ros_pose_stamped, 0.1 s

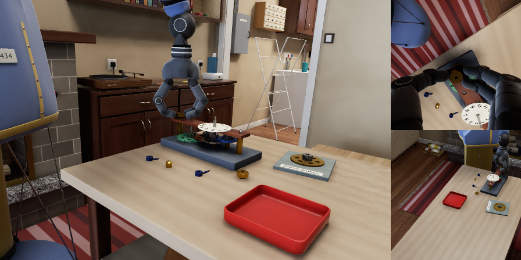R 657 39 83, 1 1 -100, 91 41 1, 27, tips 0 -26 159, 15 24 160, -15 24 160. Camera 845 -823 278, -15 95 -26, 98 17 4
pose: {position: {x: 0.6572, y: 0.0388, z: 0.0835}, orientation: {x: 0.543, y: 0.840, z: 0.005, w: 0.001}}
gripper: {position: 0.0271}
thumb: {thumb_x: 0.0000, thumb_y: -0.0255, thumb_z: 0.1585}
index: {index_x: 0.0152, index_y: 0.0239, index_z: 0.1599}
middle: {middle_x: -0.0152, middle_y: 0.0243, middle_z: 0.1600}

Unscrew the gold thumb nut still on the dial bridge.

pose: {position: {x: 0.6574, y: 0.0386, z: 0.0836}, orientation: {x: 0.541, y: 0.841, z: 0.004, w: 0.000}}
gripper: {position: 0.0246}
thumb: {thumb_x: 0.0000, thumb_y: -0.0229, thumb_z: 0.1585}
index: {index_x: 0.0152, index_y: 0.0215, index_z: 0.1598}
middle: {middle_x: -0.0152, middle_y: 0.0216, middle_z: 0.1599}
